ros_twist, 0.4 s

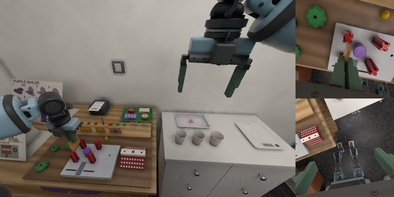R 426 -73 441, 0 0 -100, 0 -100 0, 110. L 384 426 142, 0 0 -100, 15 -99 0, 4. Base. Camera 142 19 579, 82 18 -54, 21 -98 0

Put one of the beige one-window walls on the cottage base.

right_twist: {linear: {x: 0.000, y: 0.000, z: 0.000}, angular: {x: 0.00, y: 0.00, z: 0.00}}
right_gripper: {position: 0.110}
left_twist: {linear: {x: -0.001, y: -0.002, z: -0.015}, angular: {x: 0.00, y: 0.00, z: 0.00}}
left_gripper: {position: 0.000}
cmd_vel: {linear: {x: 0.000, y: 0.000}, angular: {z: 0.000}}
